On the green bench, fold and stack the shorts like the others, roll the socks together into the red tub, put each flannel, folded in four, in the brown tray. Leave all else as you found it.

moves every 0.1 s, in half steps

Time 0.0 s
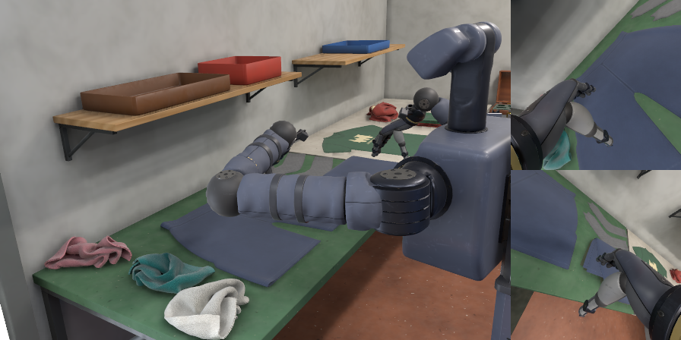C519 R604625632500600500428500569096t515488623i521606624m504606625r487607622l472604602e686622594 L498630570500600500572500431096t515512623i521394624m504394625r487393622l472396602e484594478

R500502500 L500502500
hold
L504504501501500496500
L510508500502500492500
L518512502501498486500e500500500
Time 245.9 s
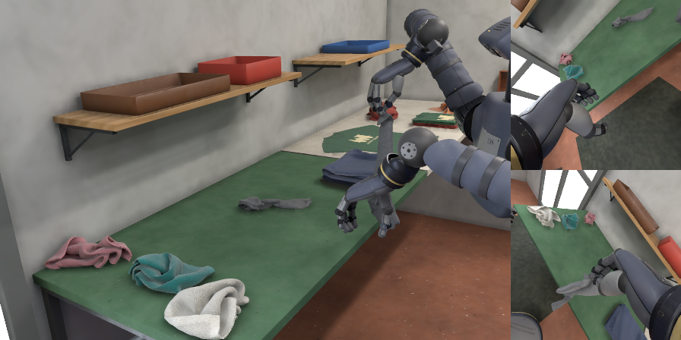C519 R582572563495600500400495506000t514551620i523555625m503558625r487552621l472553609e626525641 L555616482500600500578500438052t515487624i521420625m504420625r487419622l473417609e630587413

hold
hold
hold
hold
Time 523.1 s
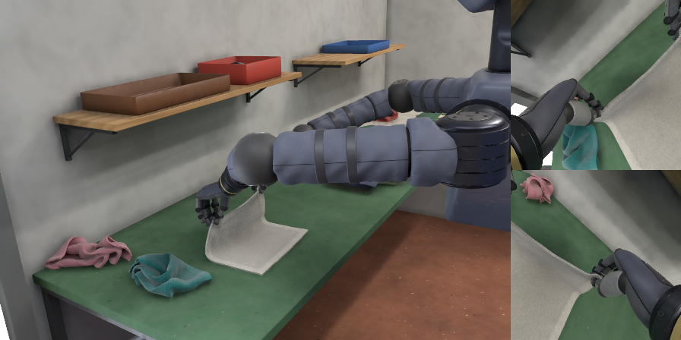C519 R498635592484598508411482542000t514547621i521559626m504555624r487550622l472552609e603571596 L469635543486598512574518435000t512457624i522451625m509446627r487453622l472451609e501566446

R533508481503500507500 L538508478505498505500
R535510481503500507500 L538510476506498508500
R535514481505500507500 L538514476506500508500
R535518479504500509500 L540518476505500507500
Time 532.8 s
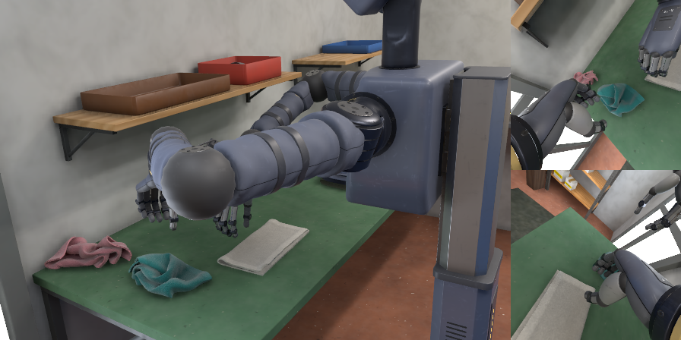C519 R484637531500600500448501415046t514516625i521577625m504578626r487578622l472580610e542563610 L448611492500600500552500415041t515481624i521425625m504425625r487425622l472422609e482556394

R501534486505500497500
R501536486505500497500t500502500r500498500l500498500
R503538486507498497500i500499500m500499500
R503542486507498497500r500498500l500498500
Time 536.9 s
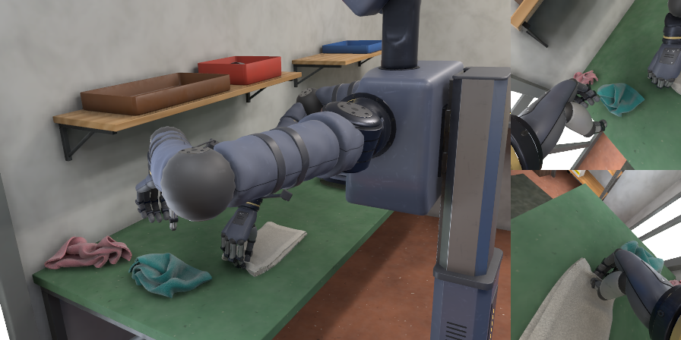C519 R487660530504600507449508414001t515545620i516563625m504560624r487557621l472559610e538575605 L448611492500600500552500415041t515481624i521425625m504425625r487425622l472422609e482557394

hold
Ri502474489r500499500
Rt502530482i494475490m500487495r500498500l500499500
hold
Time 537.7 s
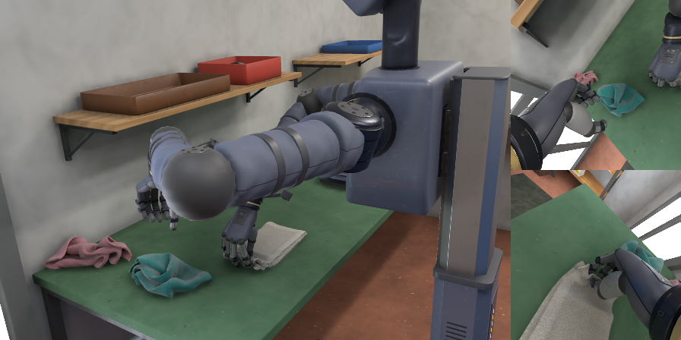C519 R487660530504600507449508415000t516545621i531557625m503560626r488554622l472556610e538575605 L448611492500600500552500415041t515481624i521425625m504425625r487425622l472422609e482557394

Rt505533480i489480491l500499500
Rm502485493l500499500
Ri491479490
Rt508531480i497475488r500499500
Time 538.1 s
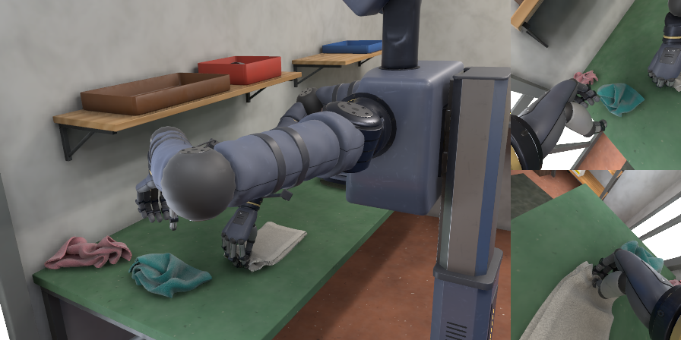C519 R487660530504600507449508415000t512546620i521560625m502560626r488553622l472555610e538575605 L448611492500600500552500415041t515481624i521425625m504425625r487425622l472422609e482557394

R499506504
R501498506498500502500
R504488509493500503500
R504480511491500502500
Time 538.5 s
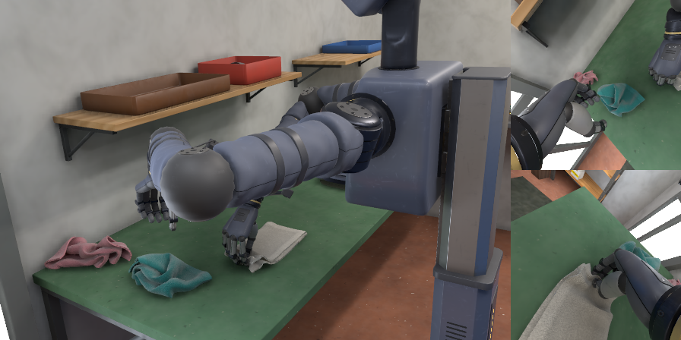C519 R487658531503600504449505414000t511546620i521560625m501561626r488553622l472554609e540574606 L448611492500600500552500415041t515481624i521425625m504425625r487425622l472422609e482557394

R506474512491500504500m503484493
R508470512493500505500
R506470512493500505500
R506472512493500505500r500498499l500499500
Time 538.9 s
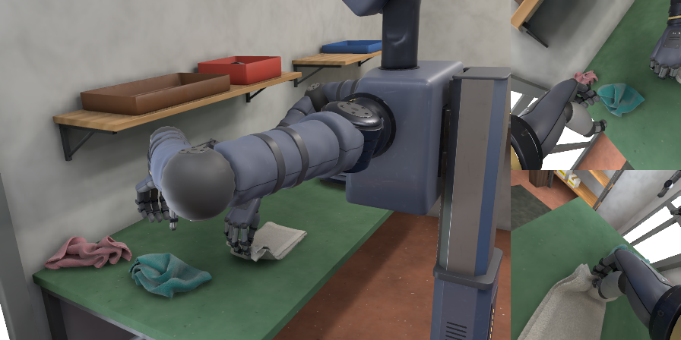C519 R488652533500600499449499414000t511547620i521560625m501561626r488553622l472554610e544572611 L448611492500600500552500415041t515481624i521425625m504425625r487425622l472422609e482557394

R506474512493500505500
R506478512493500503500
R506484508e513482513
hold
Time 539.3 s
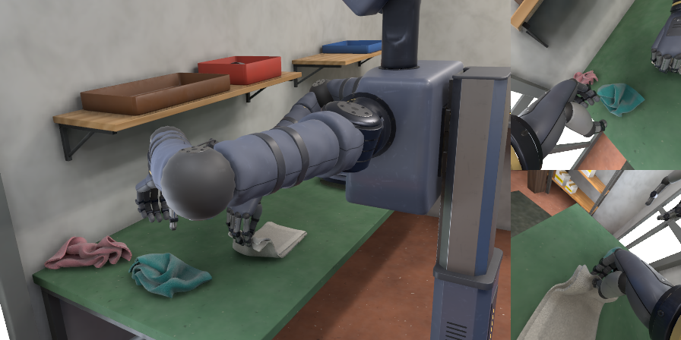C519 R490647535497600495449494414000t511547620i521560626m501561626r488553622l472554609e549571615 L448611492500600500552500415041t515481624i521425625m504425625r487425622l472422609e482557394

R500500500t509531481
hold
Ri499474488
R500500500500500502500t509531480
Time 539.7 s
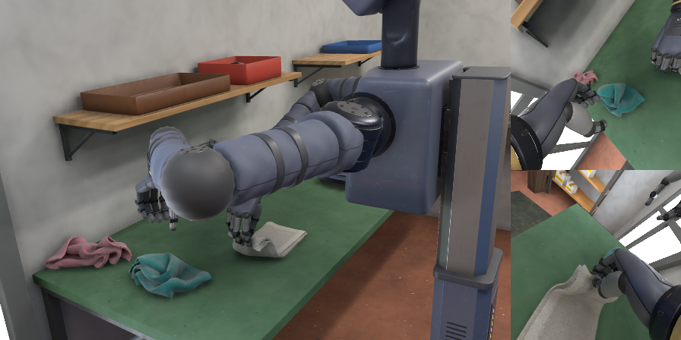C519 R490647535497600495449494414000t512547620i521560626m501561626r488553622l472553609e548570615 L448611492500600500552500415041t515481624i521425625m504425625r487425622l472422609e482557394

R503490505495500503500
R506480512493500505500i498473488m503483492
R509472516491500504500
R511470517490500506500t509532480
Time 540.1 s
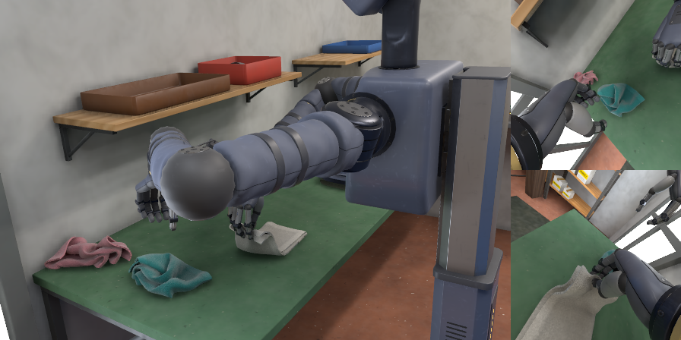C519 R491642538494599490449488415000t512547620i522559626m501561626r488553622l472553609e553570618 L448611492500600500552500415041t515481624i521425625m504425625r487425622l472422609e482557394

R512472519490500506500r500498500l500499500
R514474521490500506500m503483492
R515476524488500508500i497473487m504482492
R518482529488500508500r500498499
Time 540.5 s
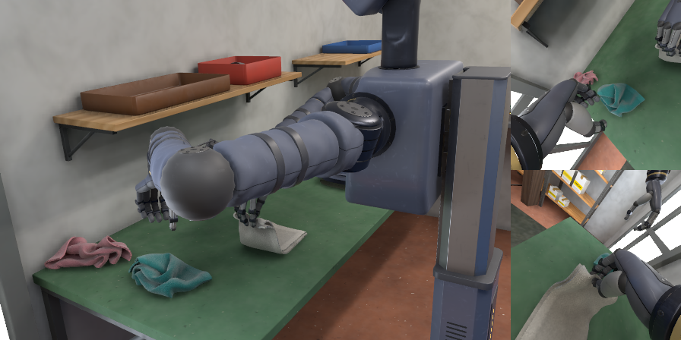C519 R493636541489598483450480416000t512547621i522560626m502561627r487552622l472553610e562571624 L448611492500600500552500415041t515481624i521425625m504425625r487425622l472422609e482557394

R521488533486500507500
R523492536484500509500
R524496538483498511500
R527498543483498511500e575530513
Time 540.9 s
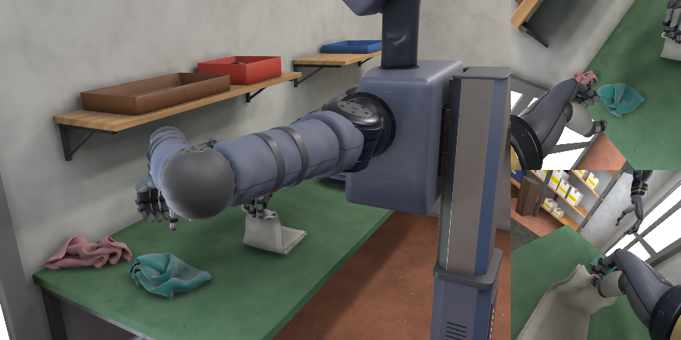C519 R498634550482594471452466419000t513548621i523560626m505561627r487552622l472553609e577578628 L448611492500600500552500415041t515481624i521425625m504425625r487425622l472422609e482557394

R527500545484500509500
R527502545484500509500
R525506543486500509500m500481491
R522508538486500509500
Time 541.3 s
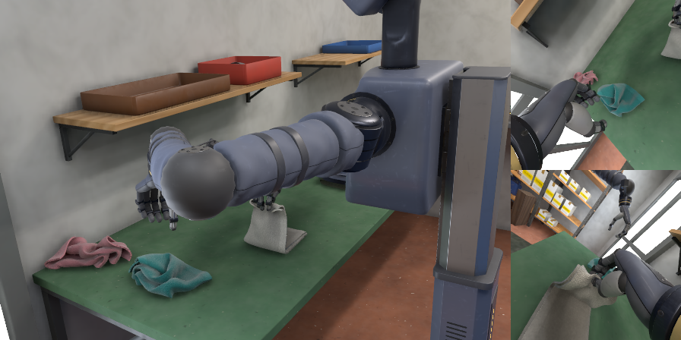C519 R504633559476589461454454424000t513548620i523560626m504561628r487552622l472553609e592584629 L448611492500600500552500415041t515481624i521425625m504425625r487425622l472422609e482557394

R519514533488500508500
R520518531490500506500t508532480i496472487
R518520531490500506500
R516522528490500506500l500499500
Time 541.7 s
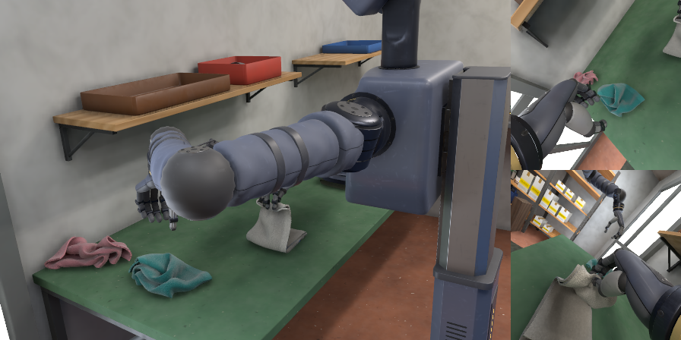C519 R507636565471584454457446428000t513549621i523560627m504562628r487552622l472553609e601589627 L448611492500600500552500415041t515481624i521425625m504425625r487425622l472422609e482557394

R513524525491500504500r500498500
R513524523491500504500
R509518514t508531479
R503508505498500502500
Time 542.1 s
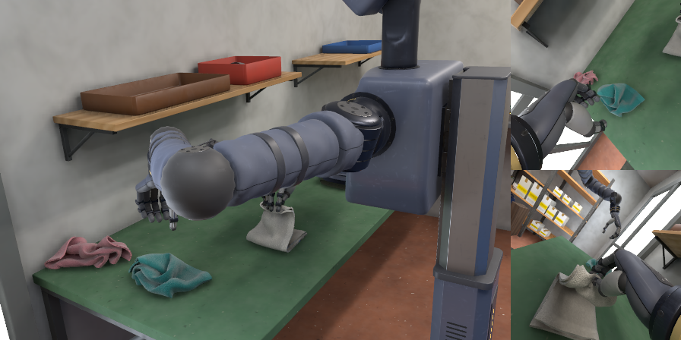C519 R510640569469581450458441431000t513549620i523560627m504562628r487551623l472552609e605593625 L448611492500600500552500415041t515481624i521425625m504425625r487425622l472422609e482557394

R500502500r501498499
hold
hold
hold
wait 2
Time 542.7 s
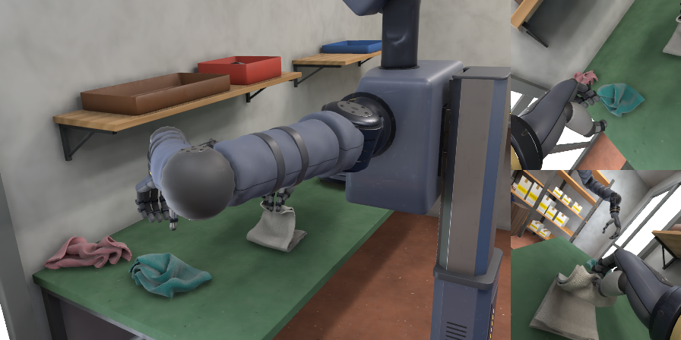C519 R510640569469581449458441431000t513549620i523560627m504562628r487551622l472552609e605593625 L448611492500600500552500415041t515481624i521425625m504425625r487425622l472422609e482557394

R503510505
R506518512
R509522514498498502500
R509524514
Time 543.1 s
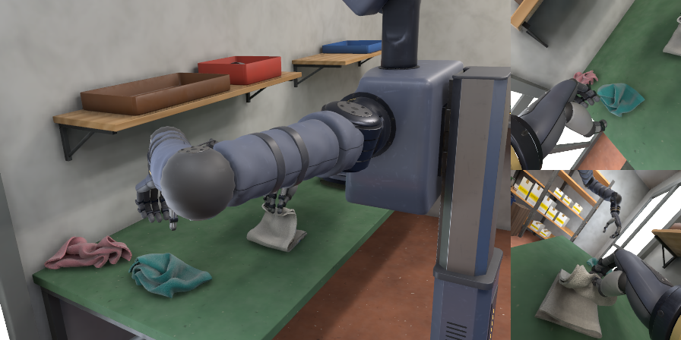C519 R511643571469580448459440431000t513549620i523560627m504562628r487551622l472552609e605594625 L448611492500600500552500415041t515481624i521425625m504425625r487425622l472422609e482557394

R510528512498500502500
R508530512e511520488
R506532512e509526486
R506532510
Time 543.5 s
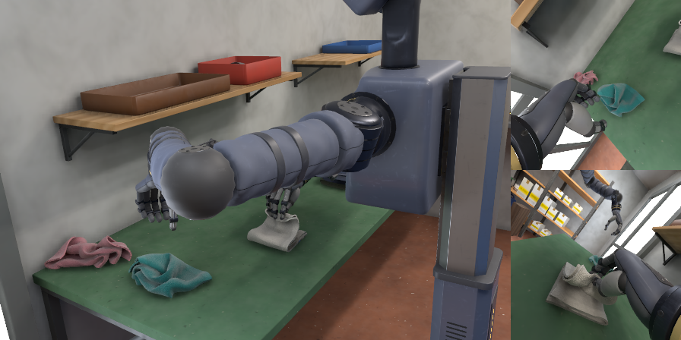C519 R512649573469579448459439432000t513549620i523560627m504562628r487551622l472552609e607598622 L448611492500600500552500415041t515481624i521425625m504425625r487425622l472422609e482556394

R506530508
R503528507
R502526502
R502524502
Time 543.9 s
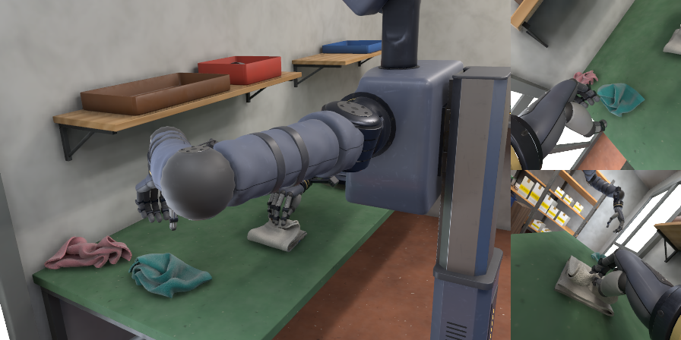C519 R513654574469579448459439432000t513549620i523560627m504562628r487551622l472552609e607601621 L448611492500600500552500415041t515481624i521425625m504425625r487425622l472422609e482557394

R502516502
R502508500498500500500
hold
R500502500
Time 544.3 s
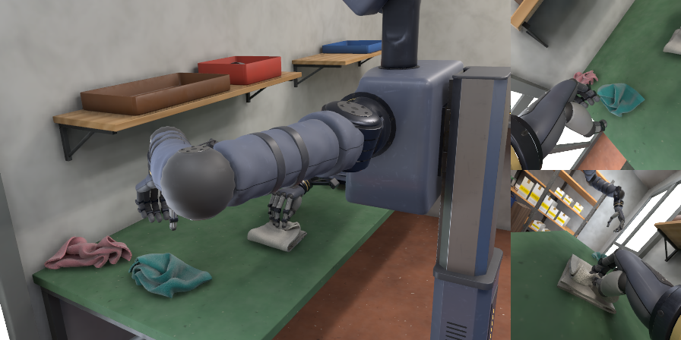C519 R513656575469579447459439432000t513549620i523560627m504562628r487551622l472552609e607602620 L448611492500600500552500415041t515481624i521425625m504425625r487425622l472422609e482557394

R500502500502500500500t508531480
R500502502507500497500t506522487i496477490m501484492r500500499l500502500
R502502502514500493500t503502499i497489496m501492496r500505499l500506500
R503502505516500491500t503487503i499497498m501497497r500508499l500509500
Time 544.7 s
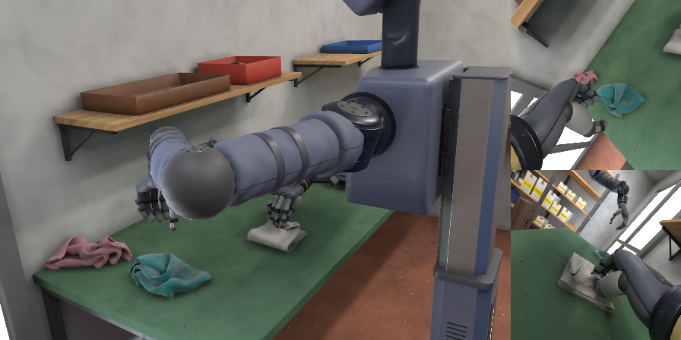C519 R514656575471583453458445428000t511547621i520561627m502562628r487554622l472555609e607601621 L448611492500600500552500415041t515481624i521425625m504425625r487425622l472422609e482557394

R503504507516500491500t504485504i502498498r500507500
R503504507517500489500t505484504i500501499m501500497r500507500l500507500
R505504507517500489500t503488502i500504500l500505500
R505502507514500491500t502489501i500505500m500505499r500505500l500506500
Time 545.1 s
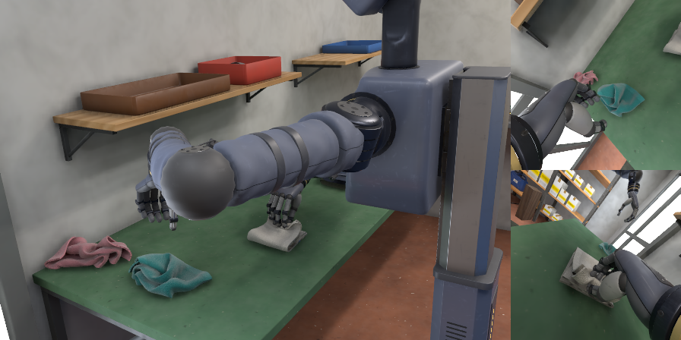C519 R515656577478590463454457422017t516529625i521561625m504562625r487562622l472564609e606596624 L448611492500600500552500415041t515481624i521425625m504425625r487425622l472422609e482557394

R505502505514500491500t499497500i500504500m500504500
R503502505514500491500t499499499i500504500m500504500r500504500l500505500e493472513
R503502507514500491500t499500499i500505500m500504501r500505500l500505500
R505502507514500493500t499498500m500504501
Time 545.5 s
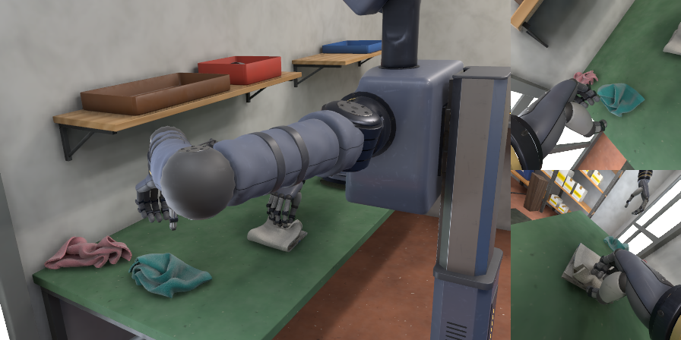C519 R516656579484595473452468418025t516526624i521567625m504567625r487568622l472570609e604592626 L448611492500600500552500415041t515481624i521425625m504425625r487425622l472422609e482556394

R505502507514500493500t499497500i500504500m500504500r500504500l500504500
R505502507512500492500t499496500i500504500m500504500r500504500l500503500
R503500507512500492500m500503500r500504500l500504500
R505502507512500492500t500496500i500504500m500504500r500504500l500504500
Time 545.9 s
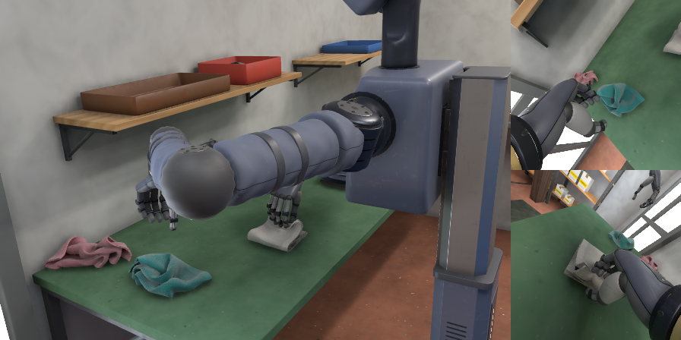C519 R517656580489598482450479416034t515522624i521572625m504572625r487572622l472574610e603589627 L448611492500600500552500415041t515481624i521425625m504425625r487425622l472422609e482556394

R505502507512500494500t500496500i500503500m500504500r500504500l500504500
R505502507509500496500t500496500i500504500m500504500r500504500l501504500
R505502507507500495500t500497500m500503500
hold
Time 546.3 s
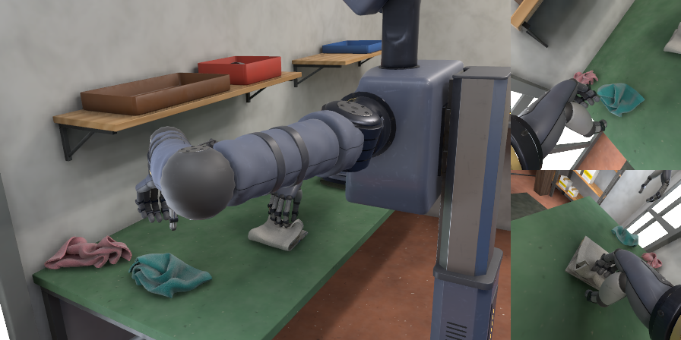C519 R518656582492599488449486415043t515518624i521576625m504577625r487577622l473578610e603587628 L448611492500600500552500415041t515481624i521425625m504425625r487425622l472422609e482556394

hold
hold
R498492498500500498500i499500500
R497480495502500498500
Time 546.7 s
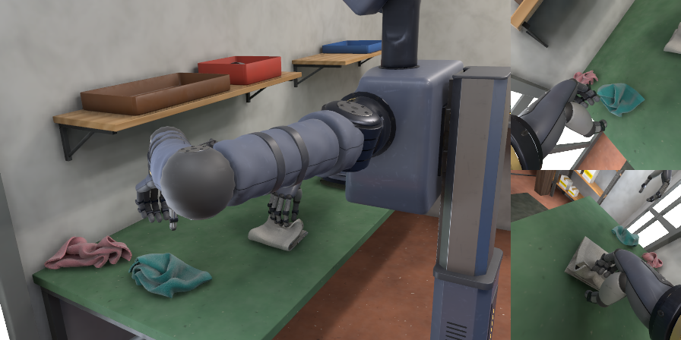C519 R518655582493599489449487415044t515518624i521577625m504577625r487577622l473579610e603586628 L448611492500600500552500415041t515481624i521425625m504425625r487425622l472422609e482556394

R495472493505500497500
R494472490
R489472485503500497500
R488476481505500497500t500499500i501500500r500501500l500501500e480482506
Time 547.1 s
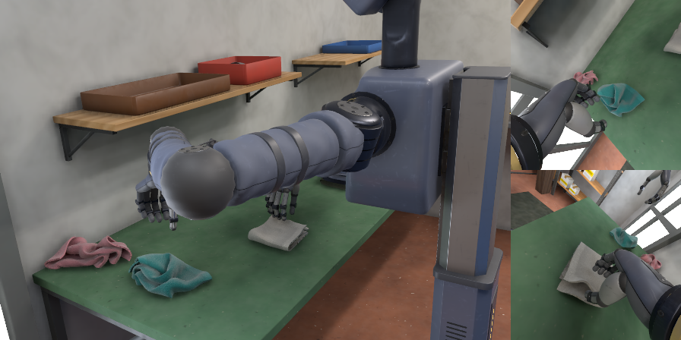C519 R516649579495600492449490415044t515518624i520577625m504577625r487577622l473579610e601584629 L448611492500600500552500415041t515481624i521425625m504425625r487425622l472422609e482556394

R485476476505500497500
R483478474505500497500i500501500
R482482471505500497500i500501500
R482486471505500497500t500499500m500501500l500501500
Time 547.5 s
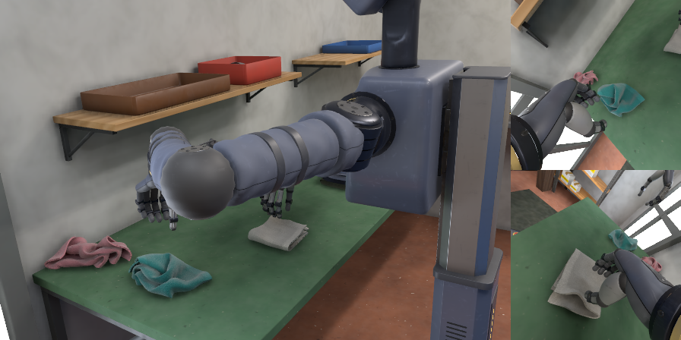C519 R512644574497600495449495414045t515517624i521577625m504577625r487578622l473579610e595582629 L448611492500600500552500415041t515481624i521425625m504425625r487425622l472422609e482556394

R482490471
R485494474502500498500
R491496486
hold
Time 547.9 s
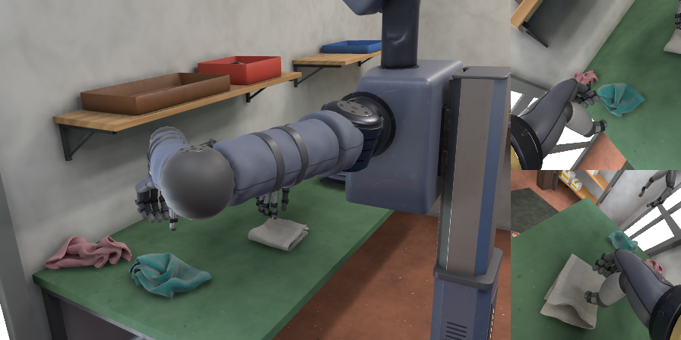C519 R510642570499600497449497414046t514516624i521577625m504578625r487578622l473580610e590582629 L448611492500600500552500415041t515481624i521425625m504425625r487425622l472422609e482556394

R500502500
hold
R498502498t501499500i500501500r500501500
R490502488502500498500
R483504476507500495500m500501500r500502500l500501500
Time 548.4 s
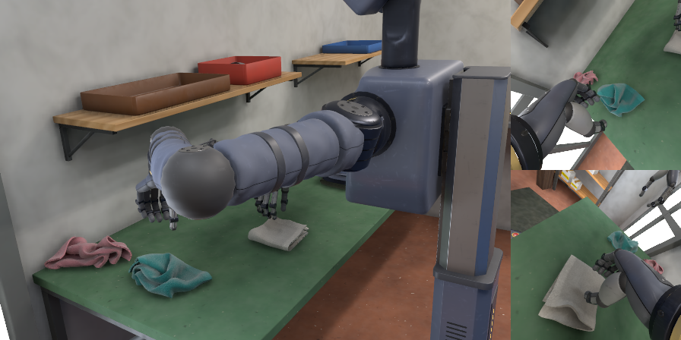C519 R509642568499600498449498414047t515516624i521578625m504578625r487578622l473580610e588583629 L448611492500600500552500415041t515481624i521425625m504425625r487425622l472422609e482556394

R478506469510500494500t500499500i500501500
R479510467510500494500t500498500i500502500m500502500l500502500
R479512467512502494500m500501500
R480514469512502494500m500501500r500501500e445492488
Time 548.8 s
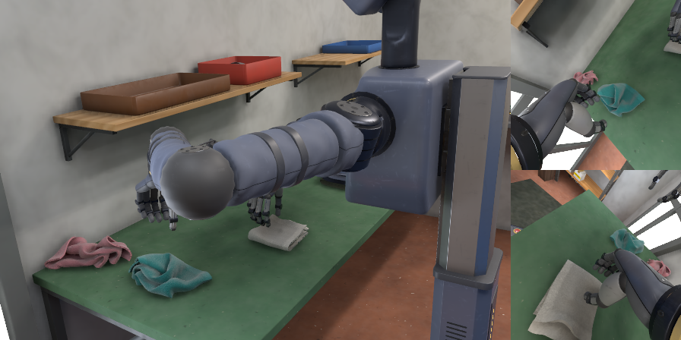C519 R504644561504600506448507415050t515514624i521580625m504580625r487580622l473582610e578584626 L448611492500600500552500415041t515481624i521425625m504425625r487425622l472422609e482556394

R482516471512500494500m500501500e448492486
R483518476512500494500
R486526479512500494500
R489530483510500494500
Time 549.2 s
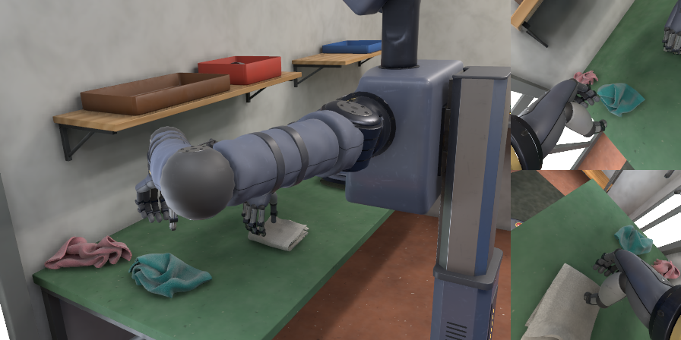C519 R501649556509599514449517416051t515514624i521580625m504580625r487580622l473582610e567584623 L448611492500600500552500415041t515481624i521425625m504425625r487425622l472422609e482556394

R492534488508500494500
R494536490507500495500
R495538493507500497500
R499534494507500497500
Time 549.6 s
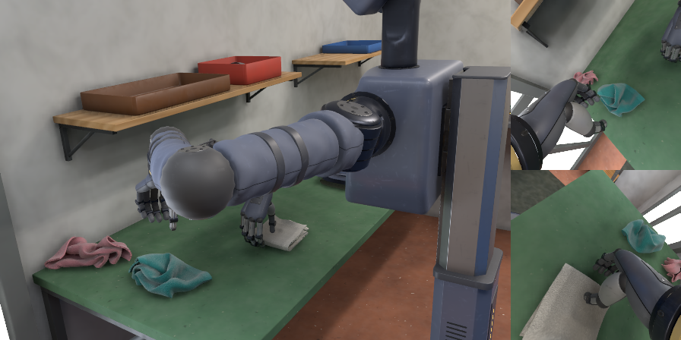C519 R500656555512597520449523417051t515514624i521580625m504580625r487580622l473582610e562587619 L448611492500600500552500415041t515481624i521425625m504425625r487425622l472422609e482556394

R498522498
hold
hold
hold
R500504500
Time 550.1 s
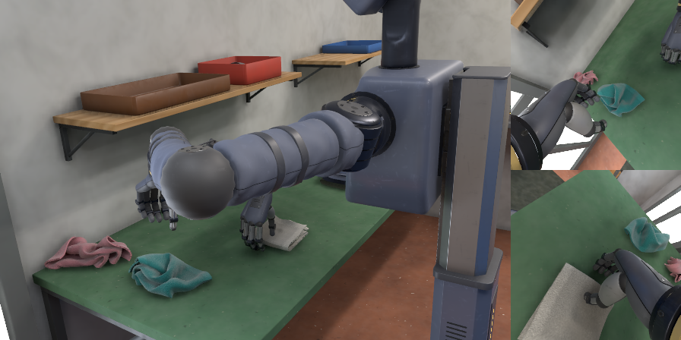C519 R500657555512597521449524417051t515514624i521580625m504580625r487580622l473582610e561588618 L448611492500600500552500415041t515481624i521425625m504425625r487425622l472422609e482556394

R500508500
hold
R500508500
R500508500
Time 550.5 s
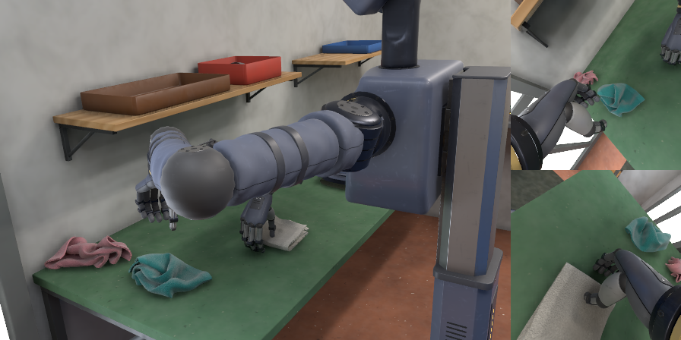C519 R500659555512597521449524417051t515514624i521580625m504580625r487580622l473582610e561589618 L448611492500600500552500415041t515481624i521425625m504425625r487425622l472422609e482556394

R502508500
R502508500
hold
Rt500503500i500499500m500499500r500494500l500495500
R503508505t501512499i500495500m500497500
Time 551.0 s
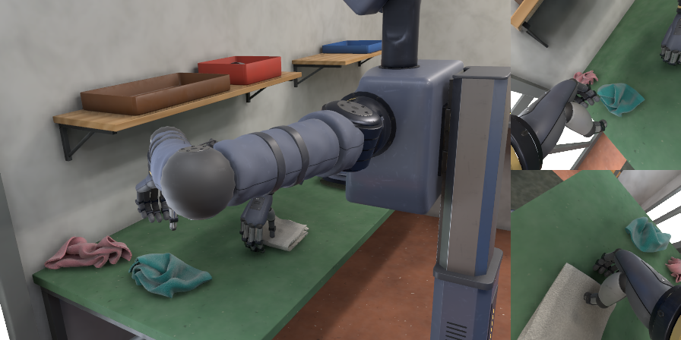C519 R500659555512597520449523417050t515514624i521579625m504580625r487578622l473580610e561589618 L448611492500600500552500415041t515481624i521425625m504425625r487425622l472422609e482556394

R505508507t501524496i500489499m500494499
R505506507t503537489i499480497m500489498r500497500l500497500
R505504505t503532489i499481496m500489498r500496500l500495500
R503504505t502521492i500486497m500489498r500493500l500492500
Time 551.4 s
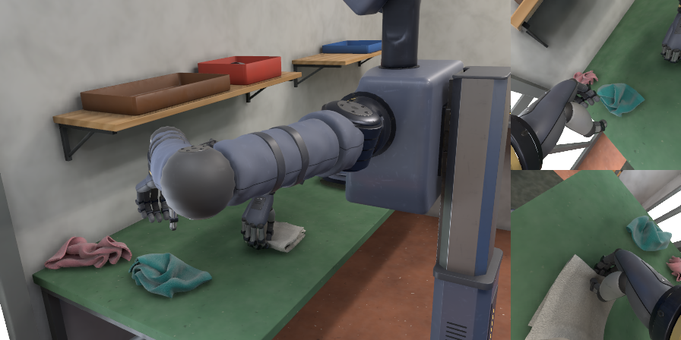C519 R501659556512597521449524417007t517544618i520564623m504568623r487572622l473574610e562589618 L448611492500600500552500415041t515481624i521425625m504425625r487425622l472422609e482556394

R503506505t500506499i500492499m500493500r500492500l500491500
R503504505t500502500i500493499r500492500l500493500
R505506507t500506499i500491498m500496500r500494500l500495500
R504506509t500504499i500492498r500495500l500496500
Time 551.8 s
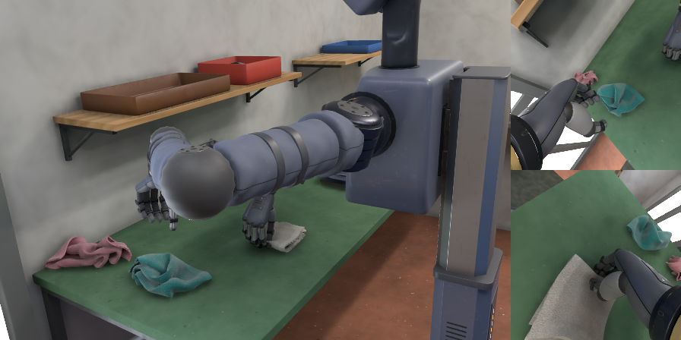C519 R501659557512597520449524417005t517543620i521563624m504564624r487563622l473566610e563589619 L448611492500600500552500415041t515481624i521425625m504425625r487425622l472422609e482556394

R505506507t501513495i500488496m500494498l500496500
R505506507i500487496
R505506507t502523487i499481493m501491497r501498500
R505508507t503526485i499479492m501490496
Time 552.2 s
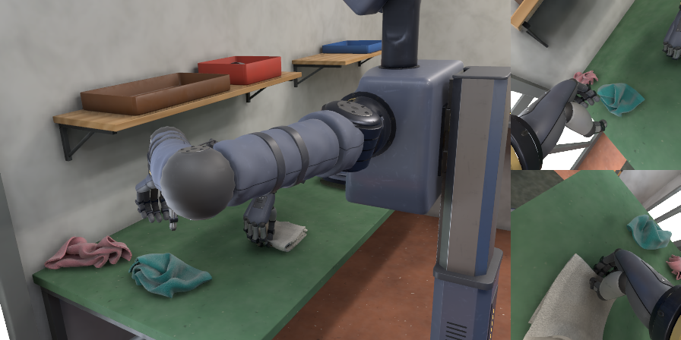C519 R502659558512597521449524417003t517545619i521563624m504562624r487561622l473562610e564589619 L448611492500600500552500415041t515481624i521425625m504425625r487425622l472422609e482556394

R505508507t503527484i499478491m501490496r500498500l500499500
R505506507m500490496r500498500
R506506510t503527484i499477491m500489496r500498500l500498500
R506508510
